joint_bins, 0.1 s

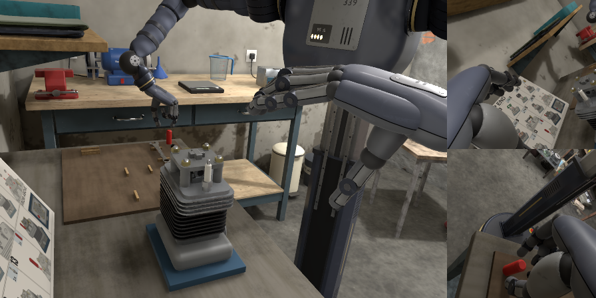R joints 61 99 -105 101 112 -75 -148, 176 -503 936, 0 0 -100, -74 67 0, 17, tips 15 25 125, 15 70 125, 7 43 75, -10 40 66, -22 39 60. L joints 51 36 -27 64 120 -87 -74, 593 196 1166, 3 -65 -76, -4 76 -65, 96, tips 15 12 123, 21 -106 124, 4 -107 125, -13 -107 121, -28 -103 103. Torso joints 837. Base. Camera 895 335 1286, -72 -58 -36, -65 76 7

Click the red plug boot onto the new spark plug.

128 128 128 128 128 128 128 46 128 128 128 128 128 128 128 128 128 128 128 128 128 128 128 128 128 128 128 128 128 128 255 128 128 128 128 128 128 128 128 128 128 128 128 128 128 128 128 128 128 128
